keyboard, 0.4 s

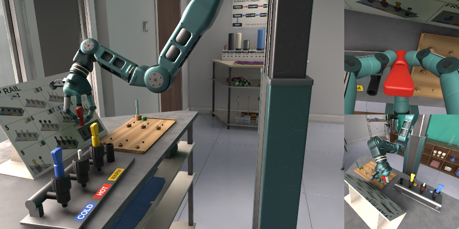R -327 308 995, 0 100 0, 64 0 77, 12, tips 0 -16 151, 11 7 151, -12 7 151. Base. Camera 439, -1 29 96, 100 3 0

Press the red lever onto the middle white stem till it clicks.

> d6 r16 s96 q1 z20 middle 0 -1 1
